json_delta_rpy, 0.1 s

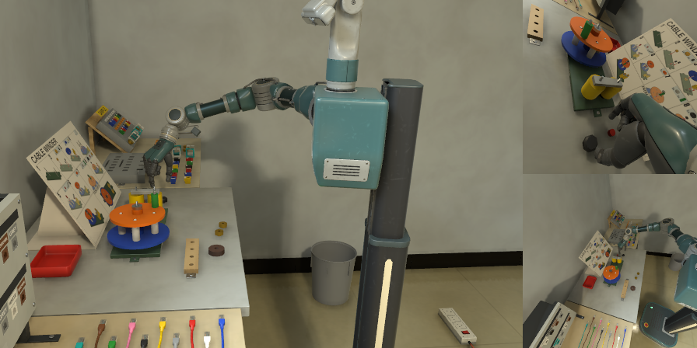R 605 -308 902, 0 1 -100, 48 88 1, 36, tips 15 11 125, 15 82 126, 6 43 74, -10 40 66, -22 39 59. Base. Camera 133 1171 1456, 8 -94 -32, -99 -10 3

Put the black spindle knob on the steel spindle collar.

{"arm": {"position": {"x": 0.0, "y": -2.1, "z": -9.7}}}
